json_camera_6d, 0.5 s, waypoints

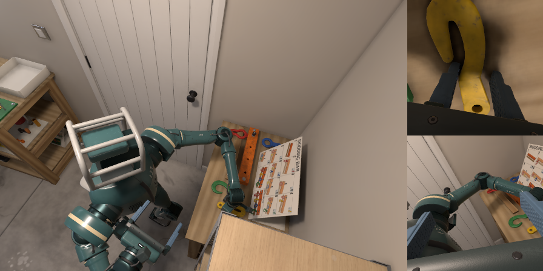R -125 245 692, 45 -58 68, 83 55 -8, 110. L 133 389 1201, -7 56 83, -67 59 -45, 40. Base. Camera 2063, 7 -56 -83
{"right": {"position": [-0.125, 0.245, 0.692], "rotation": [0.324, -0.601, -0.731, 0.833, 0.548, -0.081], "gripper": 0.110}, "left": {"position": [0.133, 0.389, 1.201], "rotation": [0.738, 0.586, -0.335, -0.671, 0.588, -0.451], "gripper": 0.040}, "base": [0.000, 0.000, 0.000]}

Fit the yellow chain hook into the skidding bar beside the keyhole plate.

{"right": {"position": [-0.125, 0.245, 0.692], "rotation": [0.324, -0.601, -0.731, 0.833, 0.548, -0.081], "gripper": 0.110}, "left": {"position": [0.147, 0.405, 1.193], "rotation": [0.763, 0.565, -0.315, -0.643, 0.610, -0.463], "gripper": 0.040}, "base": [0.000, 0.000, 0.000]}
